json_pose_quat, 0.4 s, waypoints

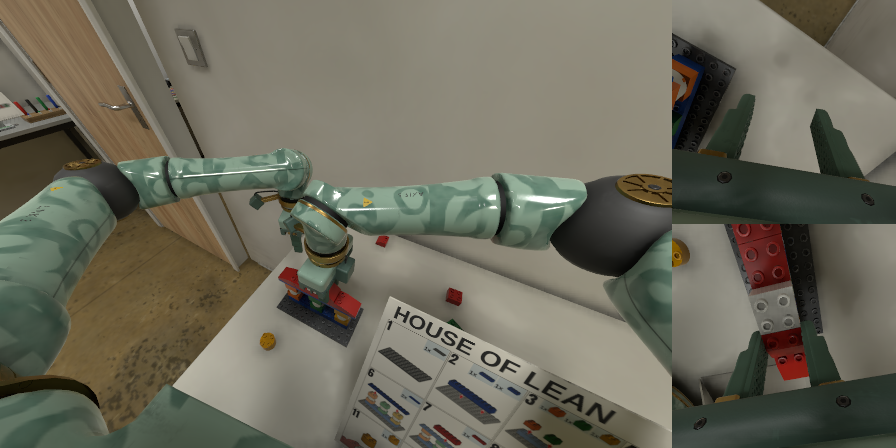R 382 113 886, 0 0 -100, 99 -16 0, 31. L 508 236 854, 1 0 -100, 99 16 1, 52. Base. Camera 174 26 1300, 66 23 -71, 32 -95 0
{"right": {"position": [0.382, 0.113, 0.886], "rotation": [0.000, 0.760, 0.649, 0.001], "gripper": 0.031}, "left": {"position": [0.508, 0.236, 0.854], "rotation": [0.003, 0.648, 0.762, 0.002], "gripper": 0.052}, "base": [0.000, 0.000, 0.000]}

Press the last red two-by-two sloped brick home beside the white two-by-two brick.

{"right": {"rotation": [0.000, 0.760, 0.650, 0.001], "gripper": 0.052}, "left": {"position": [0.508, 0.236, 0.855]}}
